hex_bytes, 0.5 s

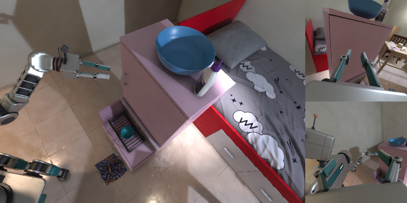R -375 187 -281, -10 7 99, 99 2 10, 144. L -141 609 453, 98 20 5, 5 -2 -100, 38. Camera 1612, 12 88 45, 99 -14 0

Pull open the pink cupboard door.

8008008008008008000022CB65B92B99F8457BFBC8
